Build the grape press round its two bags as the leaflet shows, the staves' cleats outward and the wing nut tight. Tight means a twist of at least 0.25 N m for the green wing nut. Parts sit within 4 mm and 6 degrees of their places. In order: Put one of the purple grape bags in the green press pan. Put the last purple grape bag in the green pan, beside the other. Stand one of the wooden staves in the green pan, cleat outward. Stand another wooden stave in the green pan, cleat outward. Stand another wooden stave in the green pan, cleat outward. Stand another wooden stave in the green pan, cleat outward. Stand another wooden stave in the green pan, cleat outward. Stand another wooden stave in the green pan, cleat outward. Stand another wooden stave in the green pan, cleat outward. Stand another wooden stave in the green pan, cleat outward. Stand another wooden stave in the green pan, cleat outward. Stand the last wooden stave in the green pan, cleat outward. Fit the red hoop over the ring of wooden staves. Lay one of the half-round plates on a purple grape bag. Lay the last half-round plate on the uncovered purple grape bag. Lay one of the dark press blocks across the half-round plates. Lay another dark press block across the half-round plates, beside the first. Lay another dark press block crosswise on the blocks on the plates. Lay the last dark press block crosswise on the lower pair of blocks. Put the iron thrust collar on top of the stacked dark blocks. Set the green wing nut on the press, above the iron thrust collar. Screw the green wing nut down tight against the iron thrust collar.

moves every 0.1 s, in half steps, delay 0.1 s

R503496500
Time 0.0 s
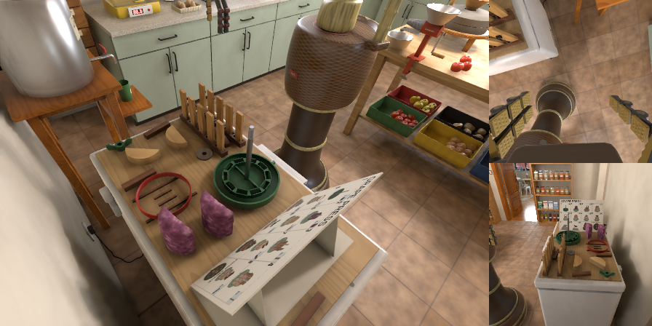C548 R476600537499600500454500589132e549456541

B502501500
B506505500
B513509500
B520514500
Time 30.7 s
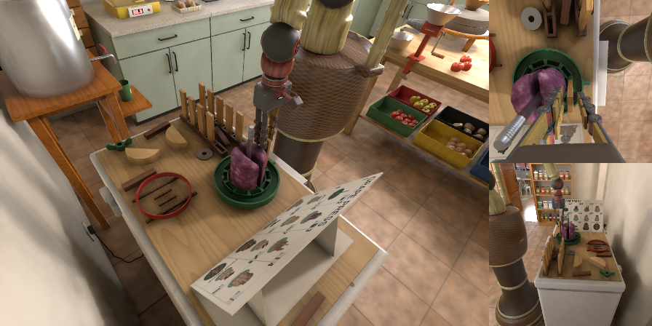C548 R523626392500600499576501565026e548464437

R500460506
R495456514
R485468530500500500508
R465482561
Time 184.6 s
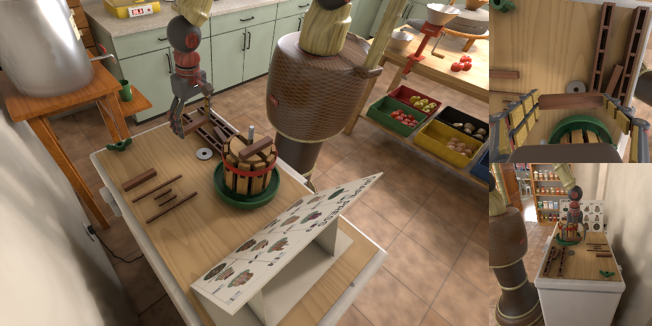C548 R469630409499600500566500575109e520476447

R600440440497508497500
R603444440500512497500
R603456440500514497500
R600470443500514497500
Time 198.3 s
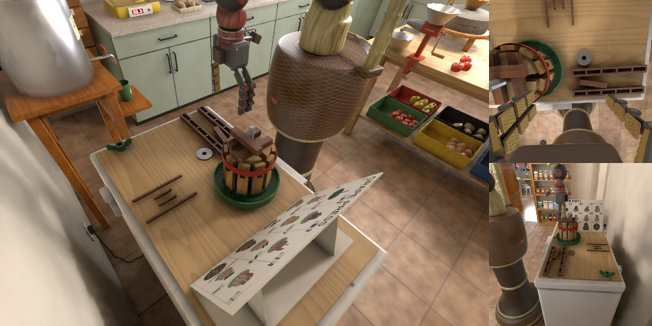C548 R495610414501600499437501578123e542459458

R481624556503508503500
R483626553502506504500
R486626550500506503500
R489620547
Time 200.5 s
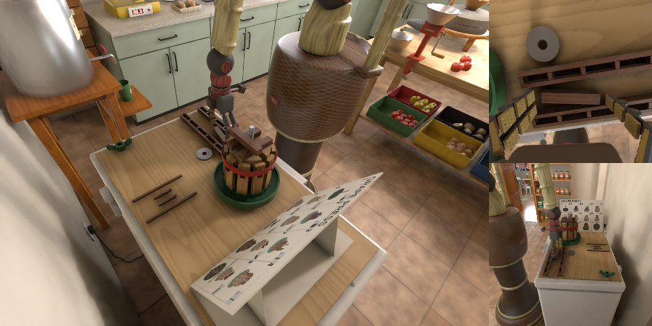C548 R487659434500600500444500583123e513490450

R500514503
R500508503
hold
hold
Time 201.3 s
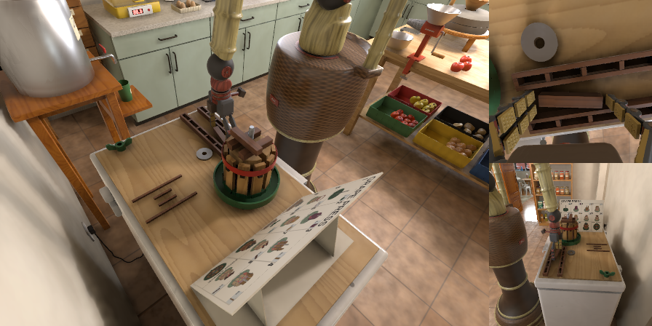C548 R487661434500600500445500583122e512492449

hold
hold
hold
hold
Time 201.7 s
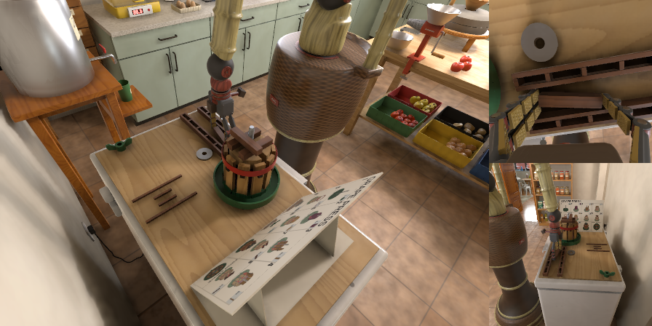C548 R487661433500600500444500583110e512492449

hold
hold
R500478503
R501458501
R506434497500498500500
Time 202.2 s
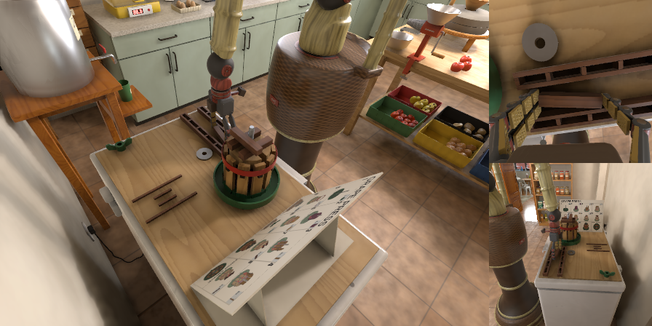C548 R487659433500600500444500583110e512491450

R518418492e547442517
R530396479500496500500e570428519
R544378467500494500500
R550370459501492499500
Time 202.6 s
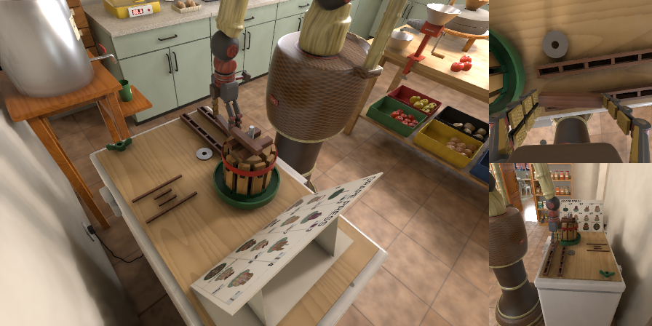C548 R491642430499600500443500582110e523478453

R549370453500492497500
R545376440500492497500
R544386426500490497500
R549414406500488497500
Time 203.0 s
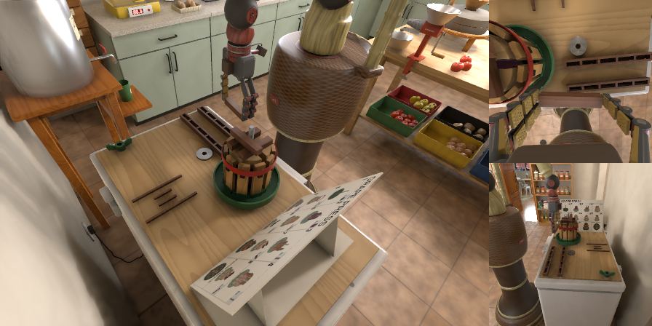C548 R501617420499600500438499579110e542461459

R554442389500488497500
R557476378500488497500
R555500376500490497500
R545514402499492499500
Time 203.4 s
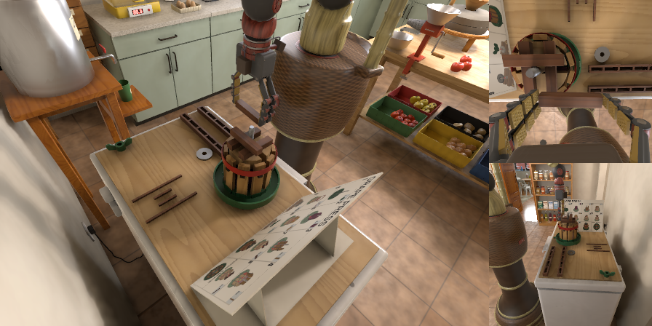C548 R512607397499600501432499573110e551457454

R530516435497494497500
R515510473
hold
hold
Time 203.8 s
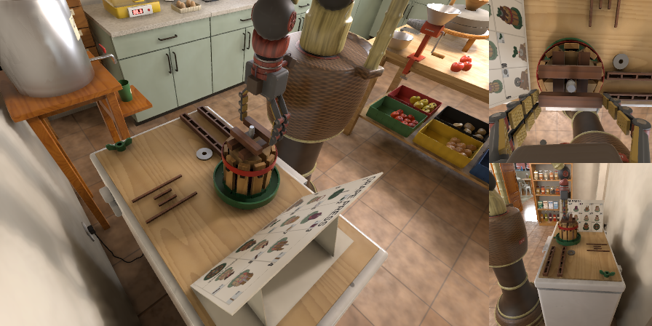C548 R517610385500600501430500571110e551461445

hold
hold
hold
hold
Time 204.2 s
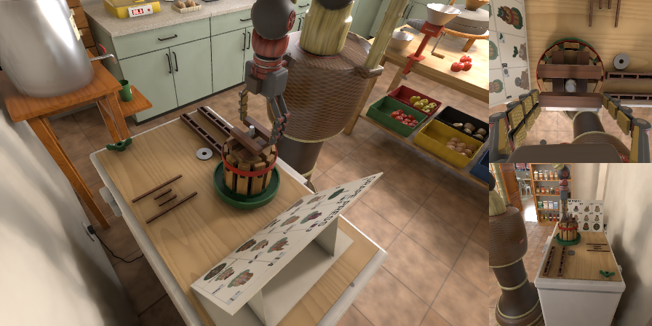C548 R517610385501600500430500571110e551461445

R501496501
hold
hold
R494504497
R490510493
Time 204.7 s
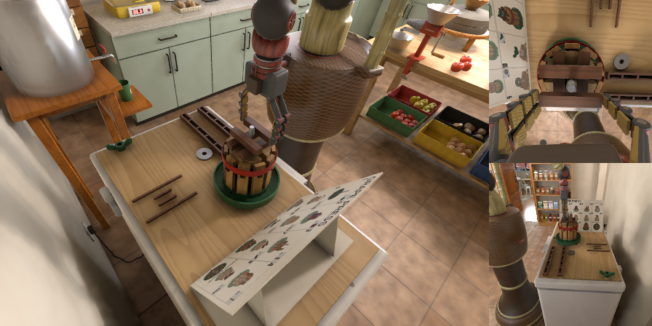C548 R517610385500600500430500571110e551461444

R491514495
R497512497499500501510
R502506504
hold
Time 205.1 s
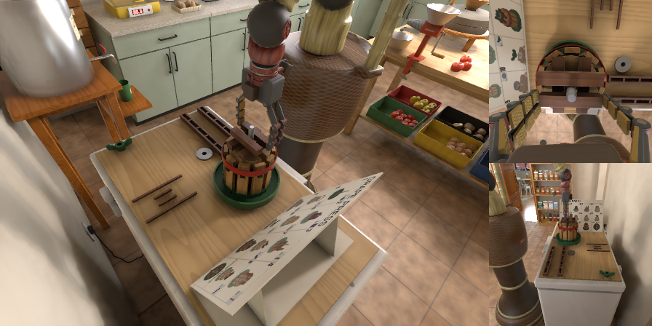C548 R515613383500600500430500571110e549464442

hold
hold
hold
hold
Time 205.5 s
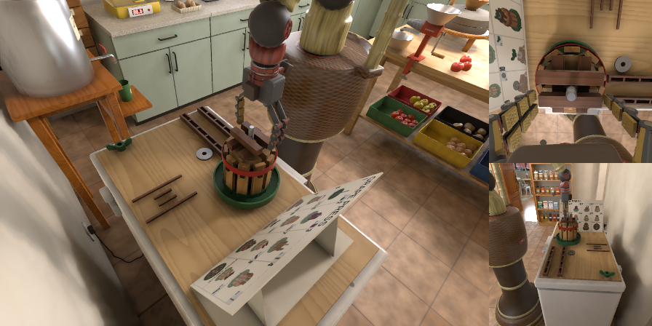C548 R515613383500600500430500571120e549464442

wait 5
R502496504
hold
hold
hold
R500478503
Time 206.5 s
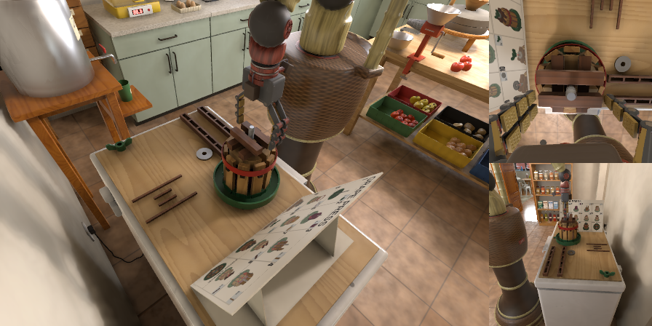C548 R516613383500600500430500571120e549464442

R497458506500500500460
R481434518500500500460
R459426533500500500460
R428432551500502500500
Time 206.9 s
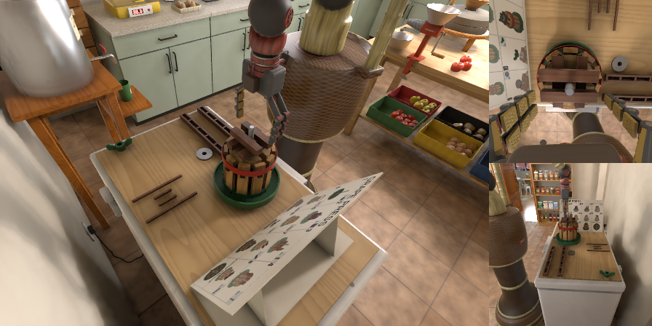C548 R513605385500600500429500571120e551458449

R408454567
R398492574503502500460
R398528571501502501465
R413566564
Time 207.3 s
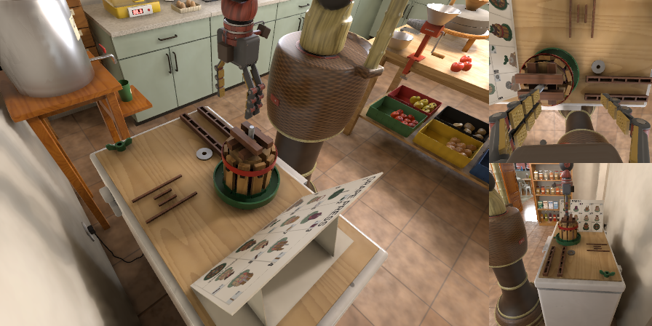C548 R495598398501600500430501572101e544458455

R428592553501502501500
R448612541501504501500
R460622531
R471628522500504503500
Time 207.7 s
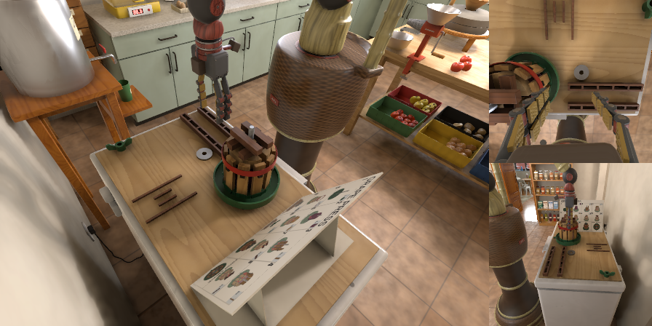C548 R482615406502600500432501573079e532466451

R474630516
R475628515499504504500
R476622514499504504500
R483596509500504503500
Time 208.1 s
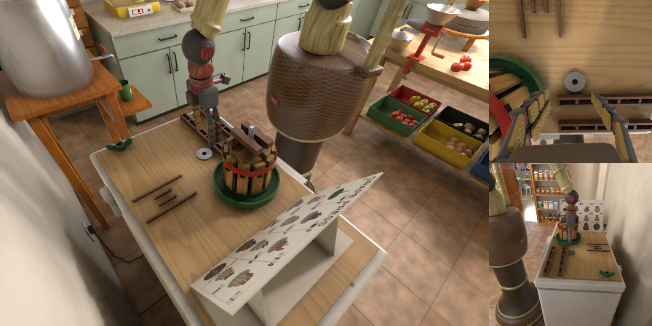C548 R476641410501600500433500575078e518482444

R492564506
R496528504499502501500
hold
R500498503
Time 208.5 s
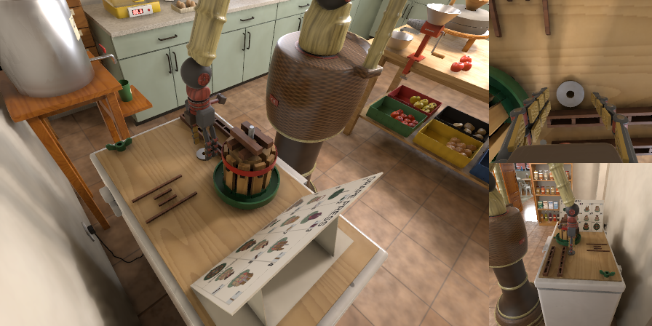C548 R473656410501600501435500576078e512493440

hold
hold
hold
R501506501499500501500
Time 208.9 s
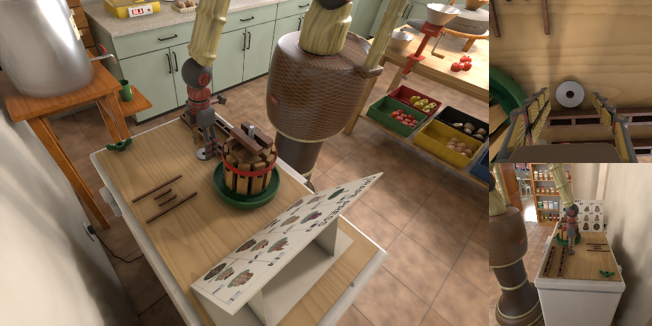C548 R473656411500600500435500576078e511493440

R503514500
R504520501
R501518501
R500510503
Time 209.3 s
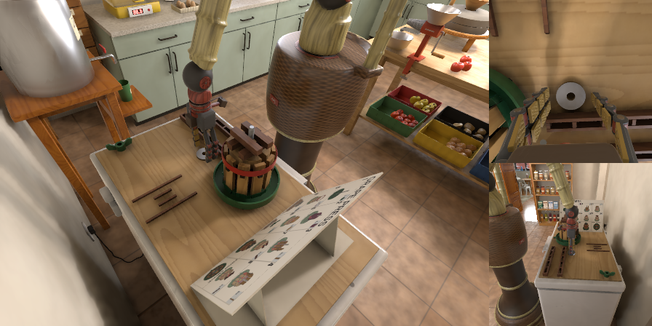C548 R473658410500600500435500576078e511495439

hold
hold
R503496503500500500466
hold
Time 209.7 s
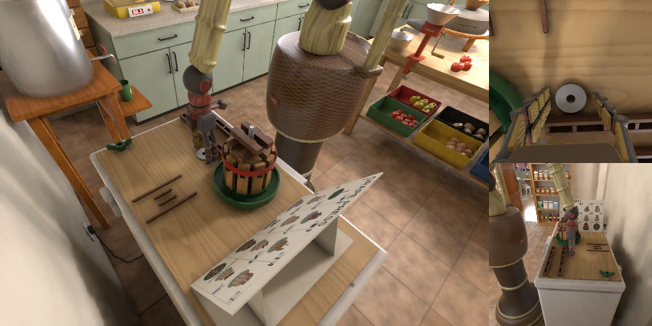C548 R473660410500600500435500576078e510497439

hold
hold
hold
hold
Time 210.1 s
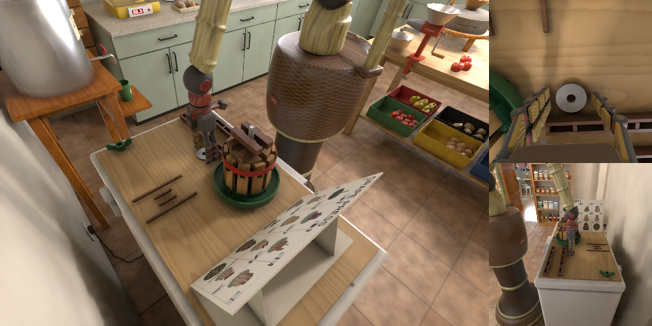C548 R474660410500600500435500576075e510497439

hold
hold
hold
hold
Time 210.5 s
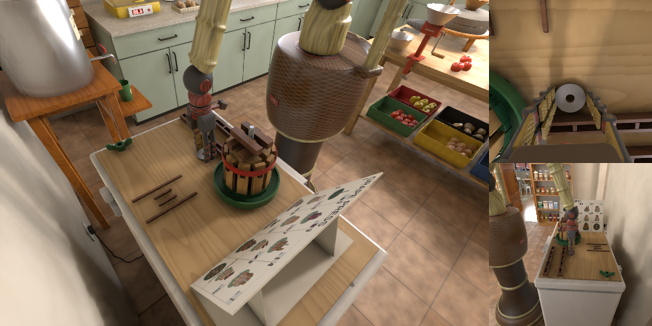C548 R473660410500600500435500576056e510497439

hold
hold
R501478501
R504452498
R508410491
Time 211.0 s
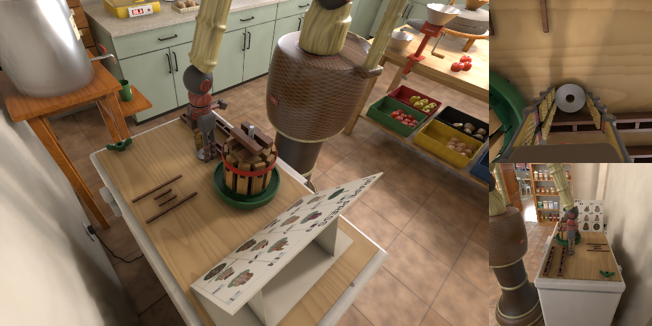C548 R474659410500600500435500576056e511496439

R515382487
R521364481
R523362478
R526364475
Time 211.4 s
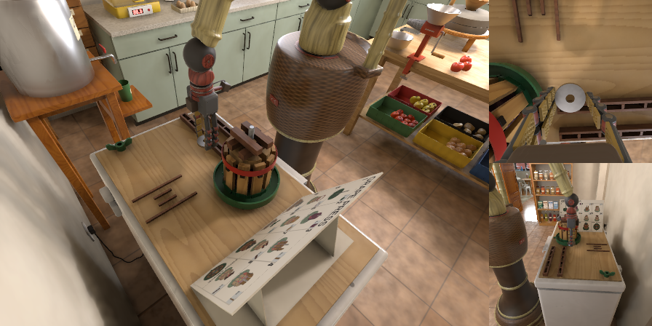C548 R476639407499600500435500576056e520480444

R530366471
R541372465
R552378459
R570400448
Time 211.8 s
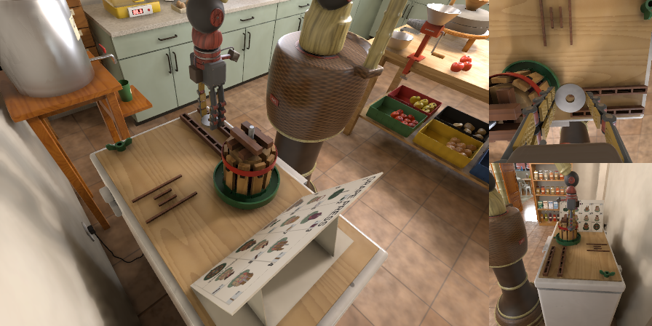C548 R483613401499600500435500576056e534465450

R587426439
R601456430
R602476429
R583494443
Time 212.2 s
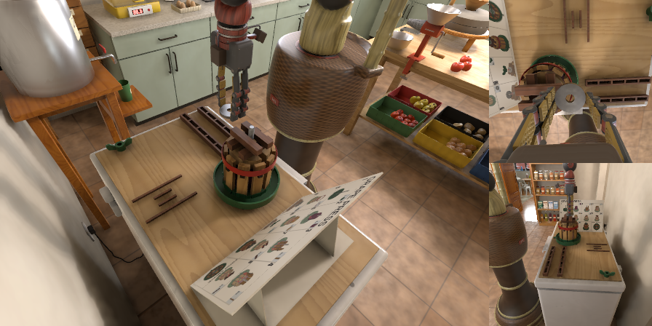C548 R499597389499600500435499576056e547458451

R555504464
R526506484499500499500
hold
hold
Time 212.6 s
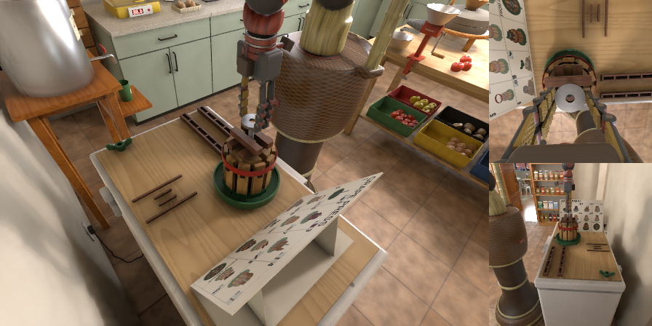C548 R512598380500600500435499576056e551458447

hold
hold
R501502501
R501510501
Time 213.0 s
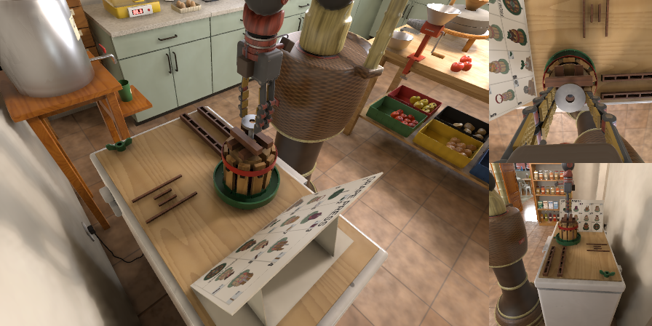C548 R511598380500600500435500576056e551458447

R502516504
R502518504
R502520504
R502524504
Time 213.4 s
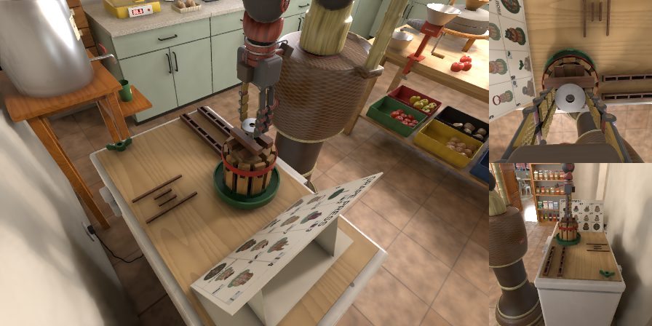C548 R511602380500600500435500576056e550460445

R502524504
R500522503500500500512
R501510501
hold
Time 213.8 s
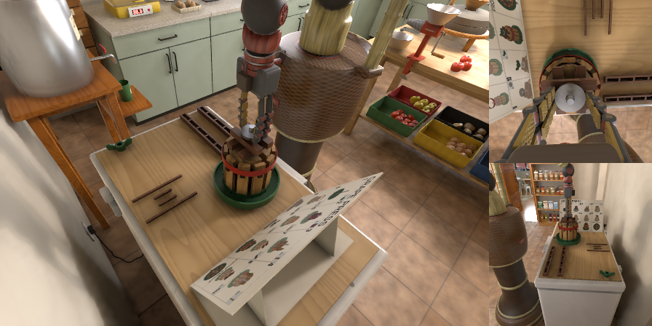C548 R511607380500600501435499576056e549462442

hold
hold
hold
hold
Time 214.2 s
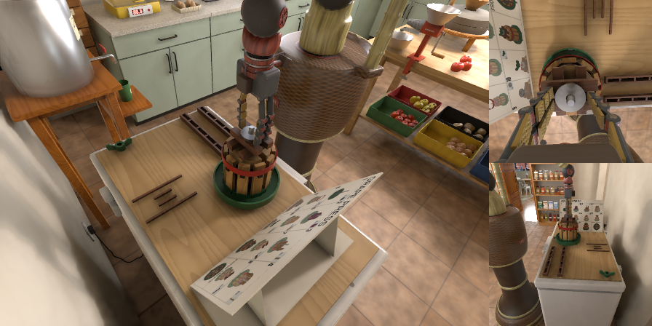C548 R512607380500600500435500576068e549462442

hold
R499478504
R492460506499500501484
R466452512
R437462523
